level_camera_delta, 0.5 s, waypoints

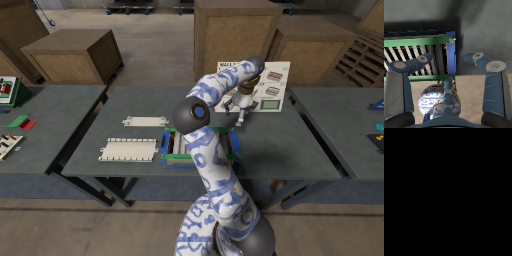R 214 492 503, 0 100 1, 83 1 -55, 70, tips 0 -43 147, 37 22 146, -37 21 146. Base. Head 0 49. Camera 1544, 0 75 66, 100 0 0

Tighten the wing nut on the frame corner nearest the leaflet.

R499481492499500500499t500501500i500500500m500500500 B500500500
